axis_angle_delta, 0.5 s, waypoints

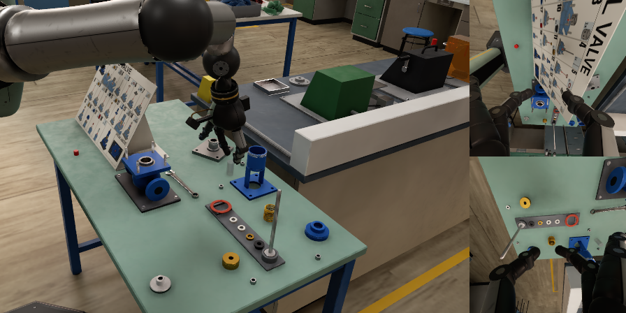R 518 -313 265, 19 0 -98, 1 100 0, 24, tips 0 -22 145, 23 98 133, 0 20 147, -23 103 129. L 461 301 302, 0 -26 -97, 100 0 0, 47, tips 0 33 145, 23 -103 129, 0 -32 147, -23 -103 129. Base. Camera -8 -1040 778, 51 70 -50, 83 -56 7

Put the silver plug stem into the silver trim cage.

right position: 5.1 -12.7 -2.4; rotation: -0.27 -0.95 -0.13 0.7; gripper: 2.4; thumb: 0.0 0.0 0.0; index: 0.0 0.3 -0.4; middle: 0.0 0.1 0.0; ring: 0.0 -0.1 0.0
left position: 0.0 -0.1 0.0; gripper: 4.8; thumb: 0.0 0.0 0.0; index: 0.0 0.0 0.0; middle: 0.0 0.0 0.0; ring: 0.0 0.0 0.0
base: 0.0 0.0 0.0
